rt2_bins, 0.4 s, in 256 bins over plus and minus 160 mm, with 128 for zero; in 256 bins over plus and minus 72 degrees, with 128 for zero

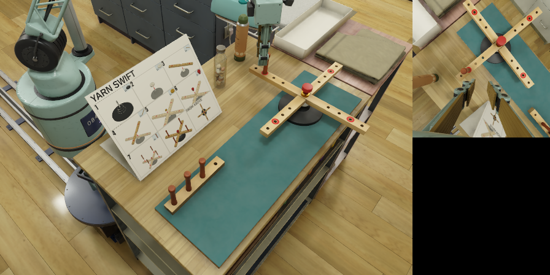R 751 323 241, 6 2 -100, 40 -92 0, 39. Base. Camera 951 -652 995, -25 56 -79, 92 40 0

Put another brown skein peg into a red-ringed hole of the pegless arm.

0 119 51 123 129 123 121 198 128 128 128
